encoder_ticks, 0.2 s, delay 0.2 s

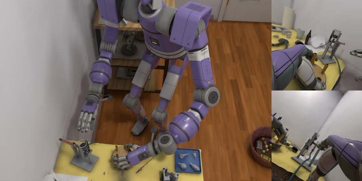R joints 26 17 -22 96 9 6 4, 535 -71 724, 74 31 -60, 55 23 80, 96, tips 15 -12 123, 21 106 124, 4 106 125, -13 107 122. L joints 46 33 -25 77 104 -37 -16, 549 122 705, 0 -83 -55, -99 8 -12, 69, tips 15 -4 124, 21 -88 125, 4 -88 125, -13 -94 121. Torso joints 354. Base. Camera 1009 491 1827, -55 -34 -76, -53 85 0
2340,2238,1803,3144,2151,2112,2095,96,15,-12,123,21,106,124,4,106,125,-13,107,122,2572,2418,1760,2926,3228,1632,1869,69,15,-4,124,21,-88,125,4,-88,125,-13,-94,121,354,0,0,2048

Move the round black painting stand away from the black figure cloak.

2340,2238,1803,3144,2151,2113,2095,96,15,-12,123,21,106,124,4,106,125,-13,107,122,2563,2417,1755,2928,3216,1655,1898,54,19,-41,119,21,-68,124,4,-79,124,-12,-86,122,354,0,0,2048
